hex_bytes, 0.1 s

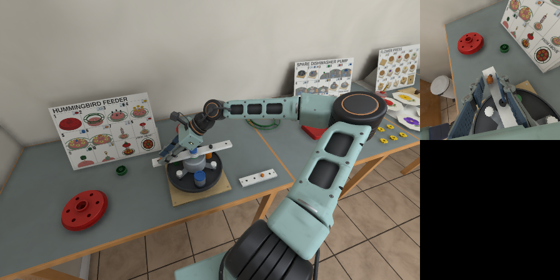R -176 541 448, -70 70 -10, -14 0 99, 31. Base. Camera 727, 0 71 70, 100 0 0

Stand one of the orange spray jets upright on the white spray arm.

7FE800807800800800FFF800800800
